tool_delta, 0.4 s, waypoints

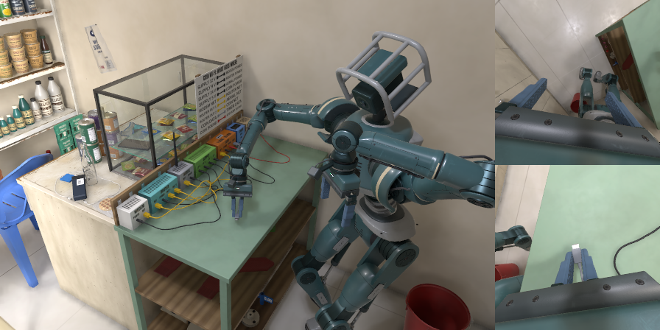R -25 970 1185, -3 91 -42, -100 0 6, 16. L 238 626 795, 0 100 0, -27 0 96, 110. Base. Camera 1800, 1 53 85, 100 -2 0

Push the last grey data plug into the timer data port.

R403495409482500536484 L500500500500500500500 B500500500
